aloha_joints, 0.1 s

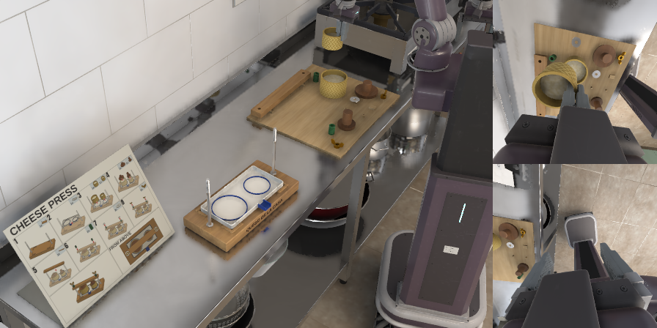R joints -47 8 18 114 0 41 47, 283 48 299, 0 0 -100, 0 -100 0, 94. L joints 52 24 17 103 0 35 -73, 296 493 237, 1 1 -100, -35 -94 -1, 7. Torso joints 821. Base. Camera -1790 287 1361, 74 20 -64, 26 -97 0
[0.910, 0.424, 0.299, 1.802, 0.003, 0.607, -1.271, 0.08, -0.814, 0.131, 0.321, 1.983, 0.001, 0.709, 0.813, 1.00, 0.821, 0.000, 0.000, 0.000]

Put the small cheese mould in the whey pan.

[1.020, 0.273, 0.331, 1.963, 0.002, 0.575, -1.368, 0.00, -0.814, 0.132, 0.321, 1.983, 0.000, 0.707, 0.815, 1.00, 0.821, 0.000, 0.000, 0.000]
